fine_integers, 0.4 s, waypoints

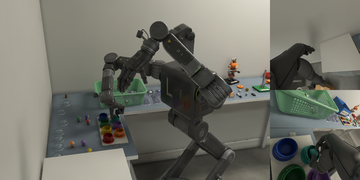R 278 -332 40, 0 0 -100, -91 -41 0, 8, tips 18 30 106, 18 62 108, 6 44 66, -10 41 59, -21 41 53. L 484 198 517, 0 0 -100, -100 0 0, 96, tips 15 12 123, 21 -106 124, 4 -106 125, -13 -107 122, -28 -104 102. Base. Camera 1013 1034 952, -49 -76 -42, -84 54 0
27807,-33192,4046,-26377,17023,18,771,1765,3046,10645,1822,6233,10818,634,4401,6570,-954,4120,5879,-2123,4101,5311,48391,19808,51652,22209,-22182,8,9600,1506,1200,12308,2108,-10565,12424,398,-10619,12530,-1254,-10690,12154,-2812,-10437,10222,0,0,0

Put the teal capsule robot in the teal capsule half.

27805,-33188,4070,-26374,17017,18,914,1774,2893,10648,1821,6383,10822,632,4402,6642,-981,4067,5920,-2079,4101,5301,48386,19797,51651,22200,-22175,11,9600,1506,1200,12308,2108,-10565,12424,398,-10619,12530,-1253,-10690,12154,-2812,-10437,10222,-7,27,0
